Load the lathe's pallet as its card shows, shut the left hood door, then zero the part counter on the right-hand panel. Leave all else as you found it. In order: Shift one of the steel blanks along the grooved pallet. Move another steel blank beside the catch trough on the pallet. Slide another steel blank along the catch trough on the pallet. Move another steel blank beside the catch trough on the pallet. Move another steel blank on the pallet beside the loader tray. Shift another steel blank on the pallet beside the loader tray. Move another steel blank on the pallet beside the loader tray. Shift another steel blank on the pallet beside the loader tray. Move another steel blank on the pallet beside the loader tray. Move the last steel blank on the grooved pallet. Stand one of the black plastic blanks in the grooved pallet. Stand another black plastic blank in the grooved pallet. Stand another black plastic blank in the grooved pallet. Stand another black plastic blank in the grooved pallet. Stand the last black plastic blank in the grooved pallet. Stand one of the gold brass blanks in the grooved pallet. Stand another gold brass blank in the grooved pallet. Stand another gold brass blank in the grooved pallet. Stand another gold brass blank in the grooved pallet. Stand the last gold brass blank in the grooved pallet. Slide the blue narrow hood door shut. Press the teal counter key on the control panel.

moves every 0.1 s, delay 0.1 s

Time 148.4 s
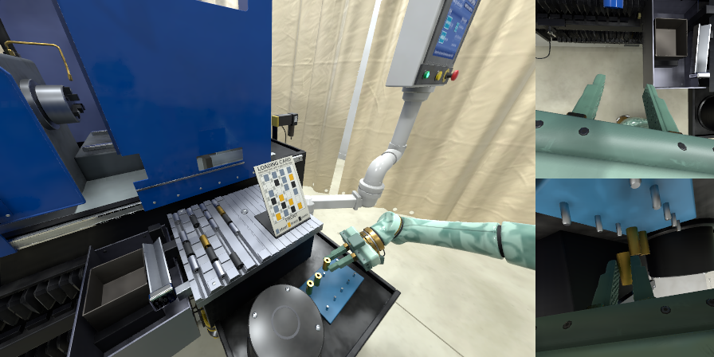C529 R544616334417552479529506404017e622554290 L396543255480586546592500540050e371536182 E477529

R490448490518482492500
R484454485520481492500
R479460481521480492500
R475464478522479492500
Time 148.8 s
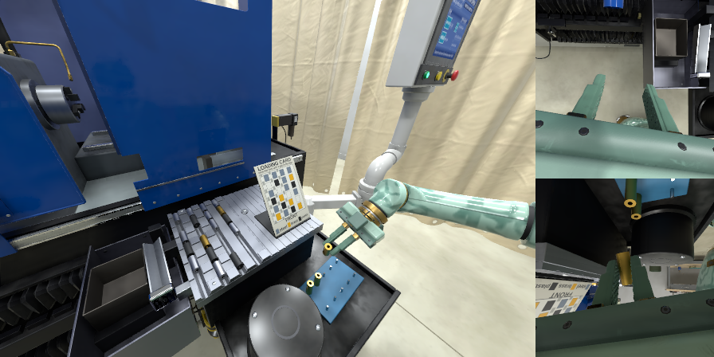C529 R538596329431568476555527421017e624548288 L396543255480587546592500540050e371536182 E477529

R471471480522479491500e491492515
R467477485522480491500
R462485492522480491500
R459492496521480492500
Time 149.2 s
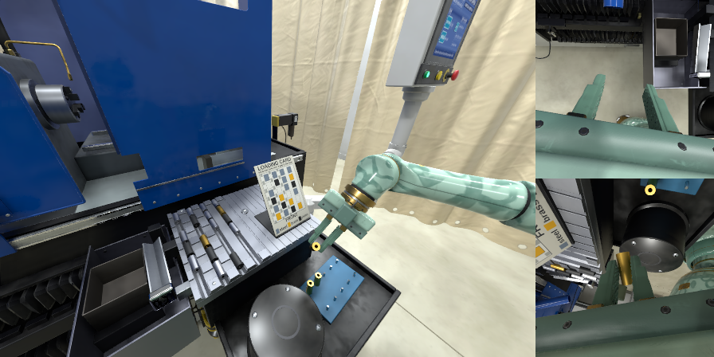C529 R524586323447583482579539452017e617545297 L396543254480587546592500540050e371536182 E477529

R456495498522480492500
R456495499522480492500
R455495500523480492500
R455495500522480492500e449481528
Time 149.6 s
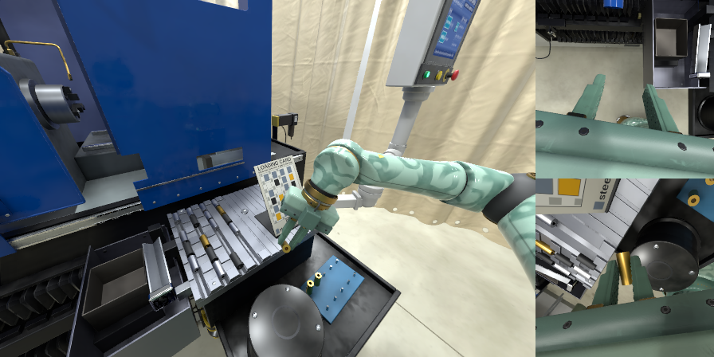C529 R505584322462592497592538491017e598541313 L396543254480586546592500540050e371536182 E477529

R455495500522480492500e447478523
R456495501522480492500
R458499504522480492500
R461503508522480492500
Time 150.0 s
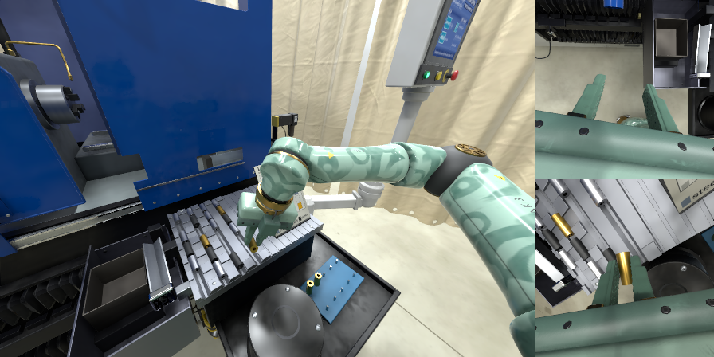C529 R487583323471594517593523529017e575533321 L396543255480587546592500540050e371536182 E477529

R467509513522481493500
R473513516520483493500
R481512514515487495500
R489508510509492497500
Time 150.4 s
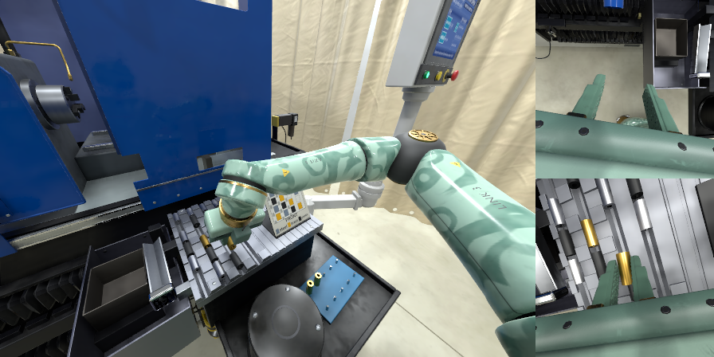C529 R474588329474589536583502555017e560529322 L396543255480587546592500540050e371536182 E477529

R496504505504496499500
hold
R501500500500500500500
hold
R501501499
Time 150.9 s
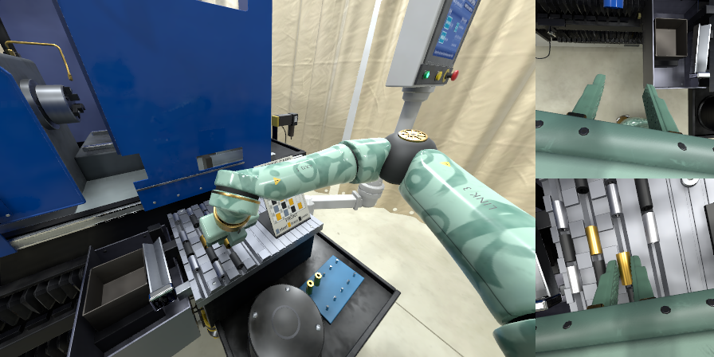C529 R473589330473588538581499558017e559529322 L396543255480586546592500540050e371536182 E477529

R501506499
R502512500
R502512500
R502509500
